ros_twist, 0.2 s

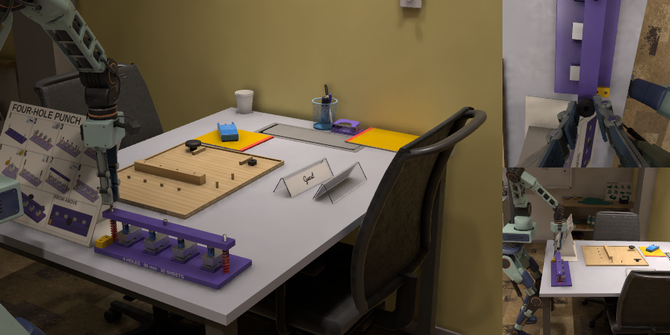R 301 -143 134, 0 0 -100, -89 -45 -1, 25. Base. Camera -712 -1403 762, 72 60 -34, 63 -78 -2

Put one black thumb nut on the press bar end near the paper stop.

twist: {linear: {x: -0.002, y: -0.005, z: -0.020}, angular: {x: 0.00, y: 0.00, z: 0.00}}
gripper: {position: 0.015}
cmd_vel: {linear: {x: 0.000, y: 0.000}, angular: {z: 0.00}}
